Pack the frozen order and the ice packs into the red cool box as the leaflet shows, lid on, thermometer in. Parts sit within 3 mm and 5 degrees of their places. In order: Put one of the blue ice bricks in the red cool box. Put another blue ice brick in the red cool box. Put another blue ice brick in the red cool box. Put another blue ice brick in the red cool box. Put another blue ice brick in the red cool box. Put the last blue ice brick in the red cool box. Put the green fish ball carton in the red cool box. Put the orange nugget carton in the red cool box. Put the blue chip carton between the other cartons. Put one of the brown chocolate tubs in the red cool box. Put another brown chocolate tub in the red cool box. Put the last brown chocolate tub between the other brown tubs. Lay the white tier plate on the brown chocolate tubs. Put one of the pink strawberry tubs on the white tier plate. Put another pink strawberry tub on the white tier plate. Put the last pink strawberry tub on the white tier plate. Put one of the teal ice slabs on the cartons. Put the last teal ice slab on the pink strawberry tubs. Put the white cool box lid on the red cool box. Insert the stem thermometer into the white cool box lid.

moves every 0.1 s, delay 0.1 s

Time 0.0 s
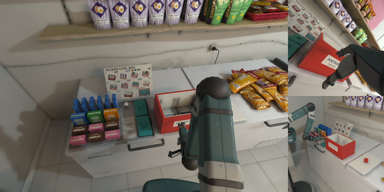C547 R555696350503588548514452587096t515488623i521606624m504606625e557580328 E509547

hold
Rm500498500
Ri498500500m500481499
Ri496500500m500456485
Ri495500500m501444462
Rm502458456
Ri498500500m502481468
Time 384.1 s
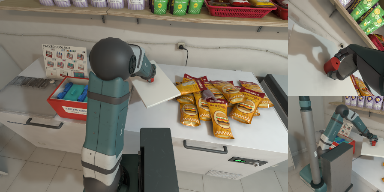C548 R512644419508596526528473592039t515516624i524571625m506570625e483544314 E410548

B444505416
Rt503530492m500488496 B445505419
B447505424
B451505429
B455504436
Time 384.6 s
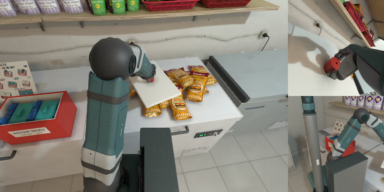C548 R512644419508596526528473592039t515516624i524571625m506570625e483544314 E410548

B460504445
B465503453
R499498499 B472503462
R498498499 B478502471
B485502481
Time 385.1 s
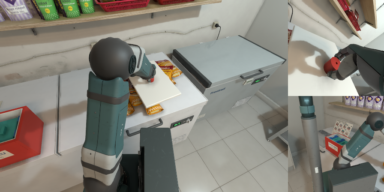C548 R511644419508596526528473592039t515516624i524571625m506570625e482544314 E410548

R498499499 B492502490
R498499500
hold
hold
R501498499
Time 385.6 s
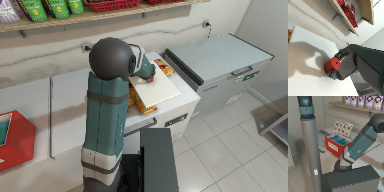C548 R511644420508596526528473592039t515516624i524571625m506570625e483544314 E410548

hold
hold
hold
hold
B500500500 E508500
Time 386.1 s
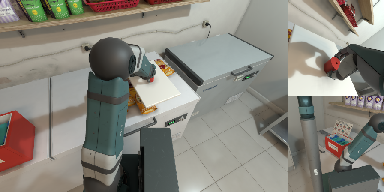C548 R511644419508596526528473592039t515516624i524571625m506570625e483544314 E410548

E531500
E564500
E597500
E621500
E631500
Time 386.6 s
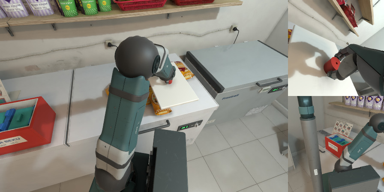C548 R552644413514596524547473584039t515516624i524571625m506570625e502544316 E422548

E624500
E600500
E565500
hold
hold
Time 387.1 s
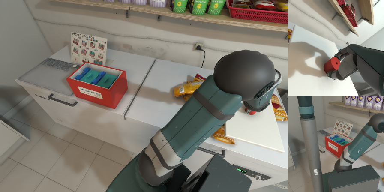C548 R647644351525596512586473543039t515516624i524571625m506570625e550544300 E457548

hold
hold
hold
hold
R492498504500499500500
R482498508500497500500
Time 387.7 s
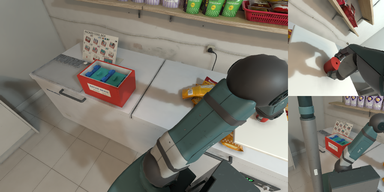C548 R652644344525596511588473539039t515516624i524571625m506570625e553544297 E459548

R470498514499495500500
R462499519499493500500
R456499522499492500500
R454499524500491500500
R453499524500491500500
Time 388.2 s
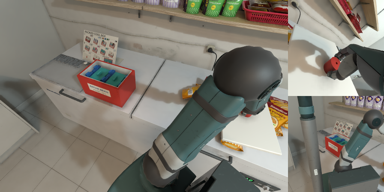C548 R634644353524596513583473549039t515516624i524571625m506570625e545540298 E459548

R453499524500490501500
R453499525500490501500
R453499525500490501500
R452499525500490501500
R452499525500490502500
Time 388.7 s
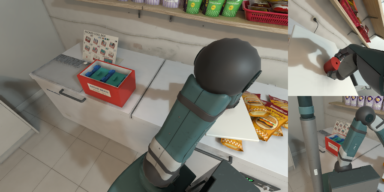C548 R609644366521596516573473563039t515516624i524571625m506570625e535536297 E459548

R452499525500489502500
R452499525501489502500
R452499525501489502500
R452499525501489502500t504530492i499486497m500487495
R452498525501489502500
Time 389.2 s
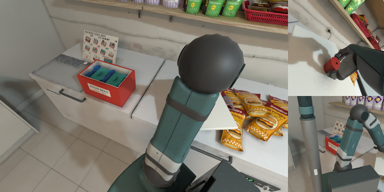C548 R585644378515597520559474576039t515516624i524571625m506570625e528535297 E459548

R452498525501489502500
R451499525500489502500
R451500525500489502500
R451499525500489502500
R451499525500489502500
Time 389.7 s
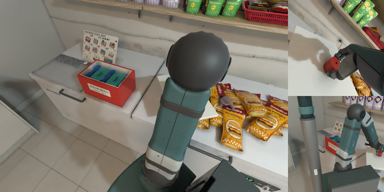C548 R560645391508597523543476587039t517517624i525571625m507570625e523534299 E459548

R451499525500489502500
R451499525500489502500
R451498525500489502500
R451498525500490502500
R450499525500490502500t501530492i497485496
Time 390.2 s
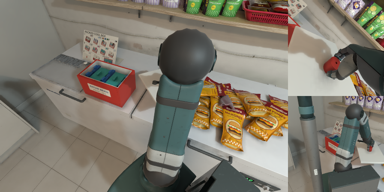C548 R536645404501597523526477594039t517517624i525571626m507570625e519535304 E459548

R450499525500490502500
R451499524500490501500
R451498524500490501500
R451498524500490501500
R451498524500491501500
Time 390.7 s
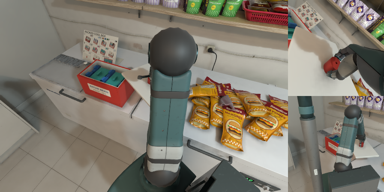C548 R511645417495597522508478597039t517517624i524571625m506570625e515538312 E459548

R451499524500491501500
R451499524501491500500
R451499524501491500500
R451498523500491500500
R451498523500492500500
